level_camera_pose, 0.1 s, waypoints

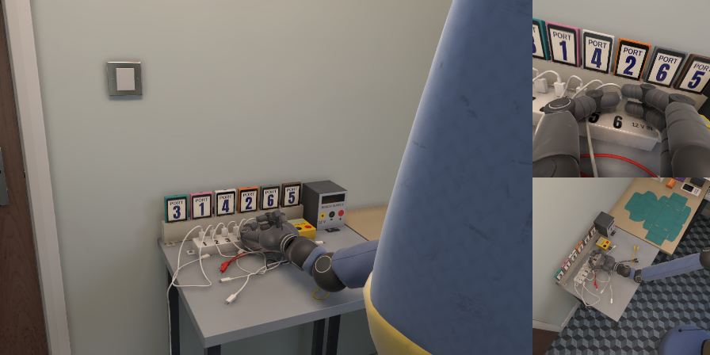R -7 547 1222, -48 9 87, 86 -13 48, 3, tips 0 -13 158, 15 9 159, -15 16 162. Base. Camera 602, 1 31 95, 100 -4 0
R498637556452509587586487548003t500500500i500500500m500500500 B500500500

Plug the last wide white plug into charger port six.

R498638556454509588587485547002t500497499i500507500m500499497
